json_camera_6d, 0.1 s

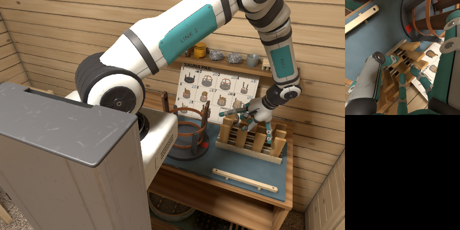R 303 34 964, -31 51 80, 37 -71 60, 39, tips 0 -28 147, 113 -36 129, 16 22 147, -16 22 146, -112 -37 129. Base. Camera 819, -1 -79 -61
{"arm": {"position": [0.303, 0.034, 0.964], "rotation": [-0.874, -0.485, -0.032, 0.371, -0.708, 0.602], "gripper": 0.039, "thumb": [0.000, -0.028, 0.147], "index": [0.113, -0.036, 0.129], "middle": [0.016, 0.022, 0.147], "ring": [-0.016, 0.022, 0.146], "little": [-0.112, -0.037, 0.129]}, "base": [0.000, 0.000, 0.000]}

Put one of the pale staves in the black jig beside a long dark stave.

{"arm": {"position": [0.303, 0.037, 0.967], "rotation": [-0.874, -0.486, -0.033, 0.371, -0.707, 0.602], "gripper": 0.038, "thumb": [0.000, -0.026, 0.147], "index": [0.113, -0.037, 0.129], "middle": [0.015, 0.021, 0.147], "ring": [-0.015, 0.021, 0.146], "little": [-0.112, -0.037, 0.129]}, "base": [0.000, 0.000, 0.000]}
